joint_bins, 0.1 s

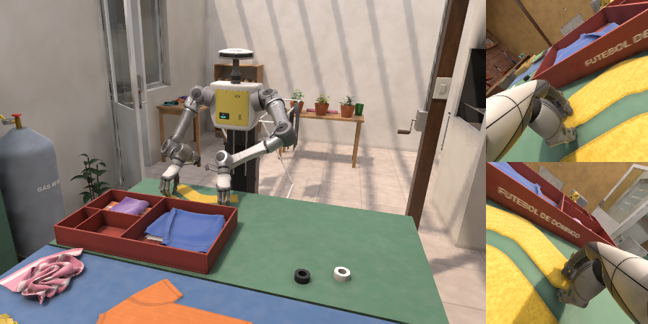R joints 26 22 -43 101 -4 -84 65, 647 -152 818, 9 -2 -100, 96 -25 9, 27, tips 15 29 134, 25 72 135, 6 72 135, -12 71 132. L joints 65 40 -96 100 25 -77 118, 676 143 818, 8 3 -100, -92 -39 -9, 28, tips 15 -28 134, 25 -72 135, 7 -72 135, -12 -72 132. Torso joints 753. Base. Camera 2098 689 1595, -90 -28 -34, -30 95 2

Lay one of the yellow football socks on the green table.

128 128 128 128 128 128 128 48 128 130 128 128 127 128 128 126 128 128 126 129 128 128 128 128 128 128 128 49 128 127 128 128 130 128 128 129 128 128 130 128 128 128 128 128
